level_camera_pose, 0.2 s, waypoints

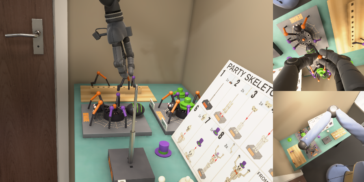R -14 316 959, 26 96 -5, 21 -1 98, 2, tips 0 -14 176, 15 11 178, -15 11 178. Base. Camera 1276, 3 37 93, 100 -8 0
R497579490526596495521499598002t500500500i500500500m500500500 B500500500

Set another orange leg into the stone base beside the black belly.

R498581487530595492534497594000t500501500i500499500m500499500
